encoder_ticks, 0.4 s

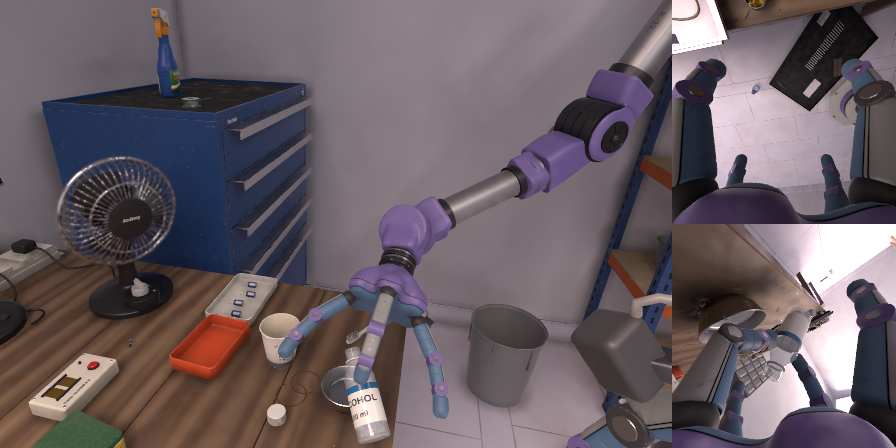R joints 22 5 48 -120 53 65, 734 -150 689, 62 62 -48, 19 48 86, 36, tips 0 -27 178, 115 0 177, 0 28 178, -116 0 176. L joints 49 0 55 48 -131 138, 736 258 892, 0 0 -100, 0 -100 0, 195, tips 0 110 179, 110 0 179, 0 -110 179, -110 0 179. Camera 947 247 1132, -35 -84 -41, -93 38 2
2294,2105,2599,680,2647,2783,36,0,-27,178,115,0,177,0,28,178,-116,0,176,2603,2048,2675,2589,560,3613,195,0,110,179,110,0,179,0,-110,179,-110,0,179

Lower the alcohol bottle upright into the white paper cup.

2275,2092,2622,749,2537,2732,21,0,-13,171,116,0,177,0,7,167,-116,0,176,2603,2048,2675,2589,560,3613,195,0,110,179,110,0,179,0,-110,179,-110,0,179
